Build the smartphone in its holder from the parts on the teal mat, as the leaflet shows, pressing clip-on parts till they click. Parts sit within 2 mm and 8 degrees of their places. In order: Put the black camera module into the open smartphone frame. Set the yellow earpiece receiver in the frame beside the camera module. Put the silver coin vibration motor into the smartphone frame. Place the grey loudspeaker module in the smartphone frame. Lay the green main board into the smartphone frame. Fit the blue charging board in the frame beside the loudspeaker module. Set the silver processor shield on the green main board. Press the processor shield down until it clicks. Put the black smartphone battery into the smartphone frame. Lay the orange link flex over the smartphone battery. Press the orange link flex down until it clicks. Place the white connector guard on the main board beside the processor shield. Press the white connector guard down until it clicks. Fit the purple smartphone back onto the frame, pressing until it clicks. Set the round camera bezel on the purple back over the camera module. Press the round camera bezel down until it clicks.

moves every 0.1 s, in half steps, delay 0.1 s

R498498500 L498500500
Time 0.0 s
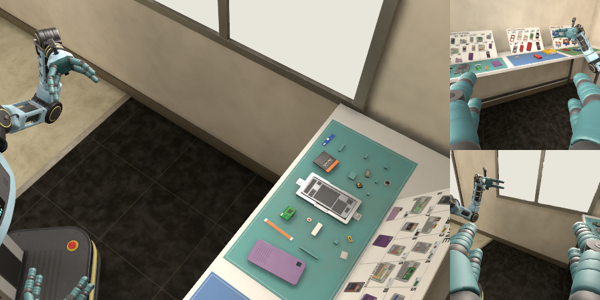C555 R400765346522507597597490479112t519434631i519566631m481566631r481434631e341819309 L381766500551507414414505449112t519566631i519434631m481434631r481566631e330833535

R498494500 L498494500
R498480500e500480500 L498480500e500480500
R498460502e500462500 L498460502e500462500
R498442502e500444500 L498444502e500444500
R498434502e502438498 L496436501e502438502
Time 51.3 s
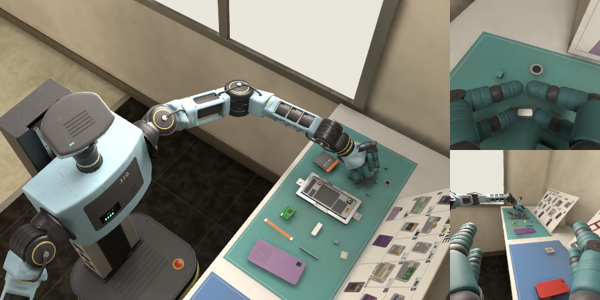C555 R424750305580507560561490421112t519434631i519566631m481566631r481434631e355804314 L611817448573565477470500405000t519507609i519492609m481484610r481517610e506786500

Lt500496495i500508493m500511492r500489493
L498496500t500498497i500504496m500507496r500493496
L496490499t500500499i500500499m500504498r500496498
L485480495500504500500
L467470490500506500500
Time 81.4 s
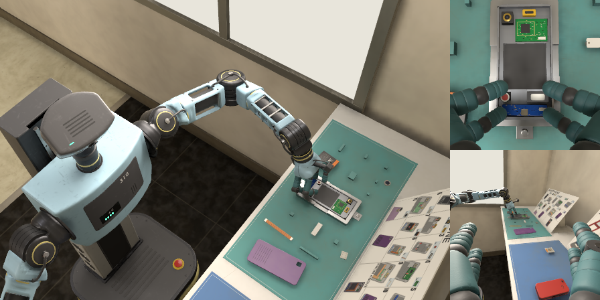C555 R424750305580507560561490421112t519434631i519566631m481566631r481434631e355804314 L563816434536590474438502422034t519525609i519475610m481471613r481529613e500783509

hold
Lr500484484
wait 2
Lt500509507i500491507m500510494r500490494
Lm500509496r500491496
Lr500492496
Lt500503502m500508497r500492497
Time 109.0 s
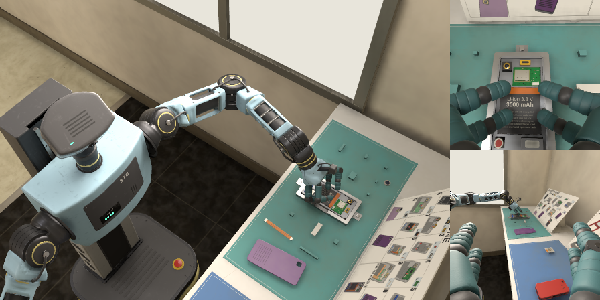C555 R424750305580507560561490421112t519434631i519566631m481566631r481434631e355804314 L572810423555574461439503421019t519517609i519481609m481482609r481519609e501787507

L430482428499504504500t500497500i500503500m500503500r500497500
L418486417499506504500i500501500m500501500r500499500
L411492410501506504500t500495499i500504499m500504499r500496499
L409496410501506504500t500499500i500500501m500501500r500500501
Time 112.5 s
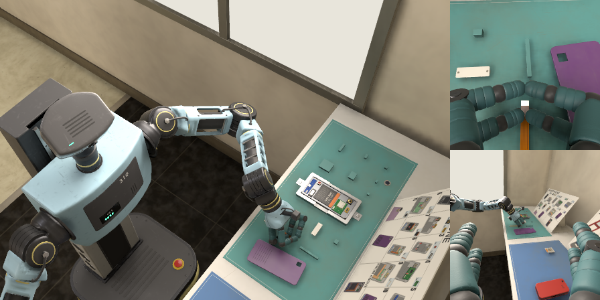C555 R424750305580507560561490421112t519434631i519566631m481566631r481434631e355804314 L544818394548577458434500425000t519507608i519493608m481492609r481509609e507799489

L546462535500496500500
L570460550500494500500
L592462564500492500500t500499500
L606468575500492500500r500497498
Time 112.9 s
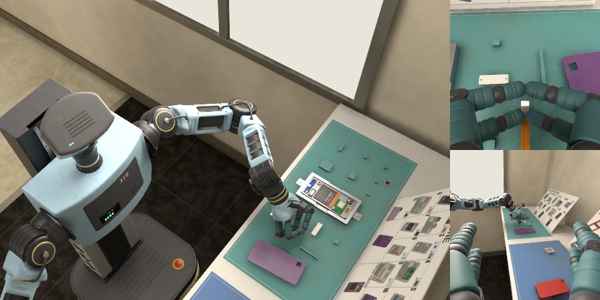C555 R424750305580507560561490421112t519434631i519566631m481566631r481434631e355804314 L552813399549577459436500423000t519507608i519493608m481492609r481509609e507795492

L609476578498492500500
L602486574500492500500
L588496563500492500500
L570506552
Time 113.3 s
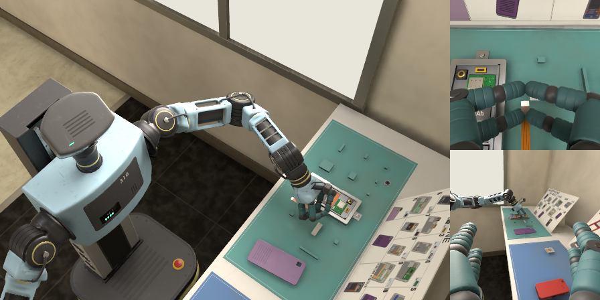C555 R424750305580507560561490421112t519434631i519566631m481566631r481434631e355804314 L569809411550577461439499421000t519507608i519493608m481492609r481509610e507792496

L550512538500496498500
L528514524
L514512513
L503506505
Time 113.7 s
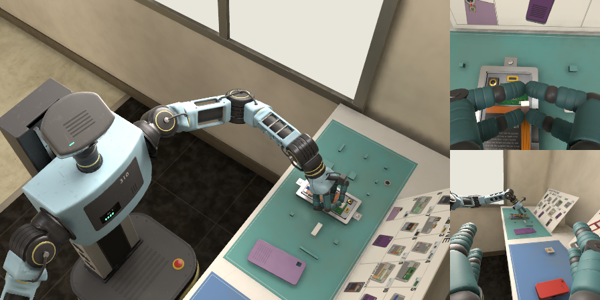C555 R424750305580507560561490421112t519434631i519566631m481566631r481434631e355804314 L577811417551577462441500420000t519507608i519493608m481492609r481509610e506792497

hold
hold
L498506500500502502500
L498512500501504504500
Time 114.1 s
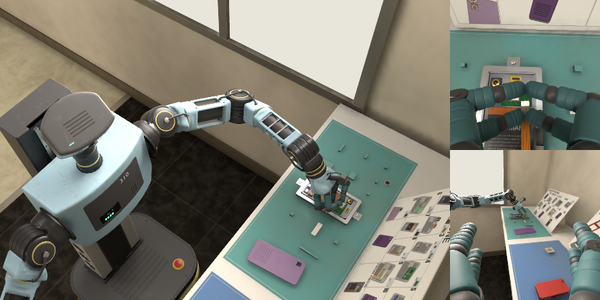C555 R424750305580507560561490421112t519434631i519566631m481566631r481434631e355804314 L577812417551577462441500420000t519507608i519493608m481492609r481509610e506792497

L498516500503504505500
L498516500
L498514500502502502500
L498510500
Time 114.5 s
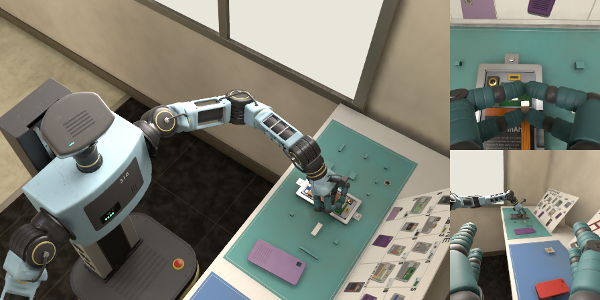C555 R424750305580507560561490421112t519434631i519566631m481566631r481434631e355804314 L577814416549578462439500421000t519507608i519493608m481492609r481509609e506792497

L498506502
hold
hold
hold
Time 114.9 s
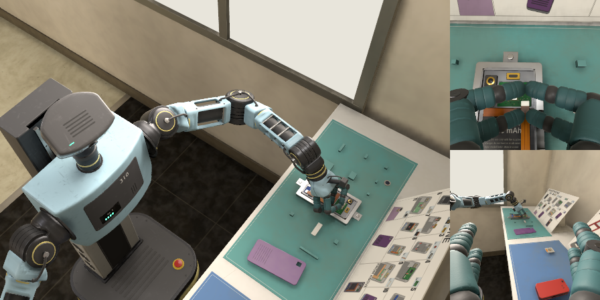C555 R424750305580507560561490421112t519434631i519566631m481566631r481434631e355804314 L577815416549579462439499421000t519507608i519493608m481492609r481509609e506793497

hold
Lt500501500i500499500m500501499r500499498
Lt500503500i500497500m500498499r500502499
Lt500505501i500495501m500496500r500503500
Lm500495500r500504500
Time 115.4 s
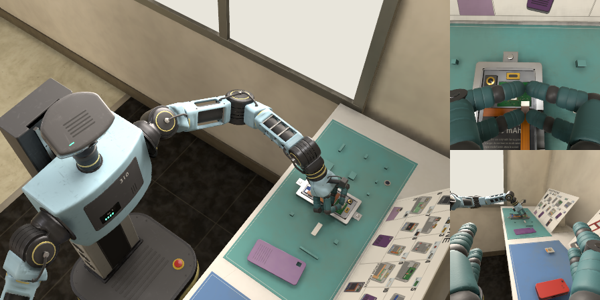C555 R424750305580507560561490421112t519434631i519566631m481566631r481434631e355804314 L577815416549579462439499421002t519510609i519491608m481491609r481510609e506793497

hold
Lm500498500
L500496502i500499500
L500494502
L500492502
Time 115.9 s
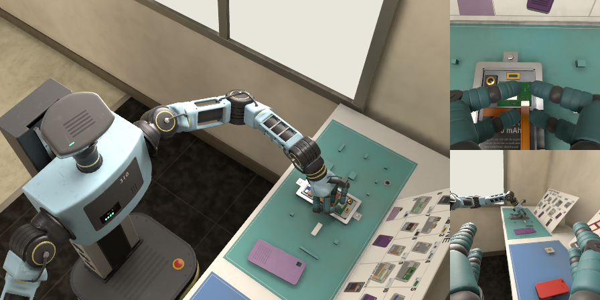C555 R424750305580507560561490421112t519434631i519566631m481566631r481434631e355804314 L577815416549579462439499421008t519512609i519488609m481487609r481513609e506793497

L500490500
hold
hold
L498498502
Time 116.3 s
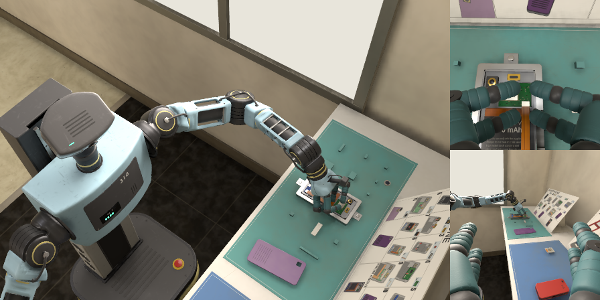C555 R424750305580507560561490421112t519434631i519566631m481566631r481434631e355804314 L577814416549579462439499421008t519512609i519488609m481487609r481513609e506792496

hold
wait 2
L490498508t500495500i500505500m500505500r500495500
L481500515
L474498521t500495500i500505500r500495500
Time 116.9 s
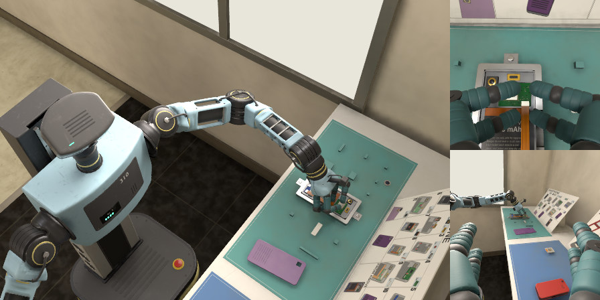C555 R424750305580507560561490421112t519434631i519566631m481566631r481434631e355804314 L576814417549579462439499421004t519510609i519489609m481489609r481511609e506792498

L471500523t500495500i500505500m500505500r500495500
L469500525t500499500i500501500m500501500r500499500
L472500521t500498498i500503498m500503498r500497498
L479502516t500498498i500504497m500503498r500497498
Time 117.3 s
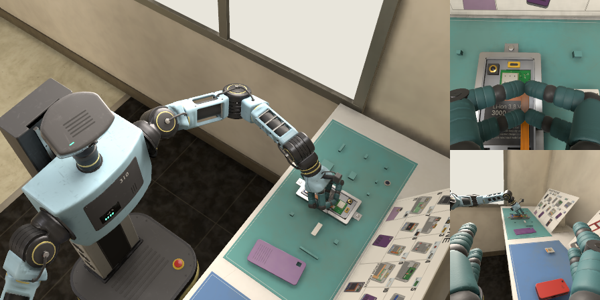C555 R424750305580507560561490421112t519434631i519566631m481566631r481434631e355804314 L572814420549578462439500421000t519506610i519493610m481493609r481507609e503790503

L486506510
L493510505i500503498
L498514502r500498499
L500516502
